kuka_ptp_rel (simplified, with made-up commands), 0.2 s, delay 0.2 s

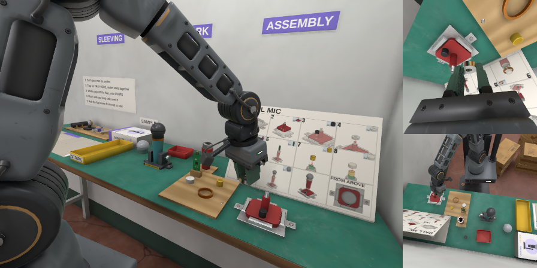R joints 40 8 117 2 36 -4, 397 -283 105, 26 -20 -94, 61 79 1, 27. Torso joints 377. Base. Camera -63 -305 319, 92 31 -25, 34 -94 7

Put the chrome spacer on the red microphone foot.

PTP_REL {A1 1.11, A2 2.00, A3 -1.77, A4 -0.48, A5 -0.27, A6 0.95}
GRIP(21.6)
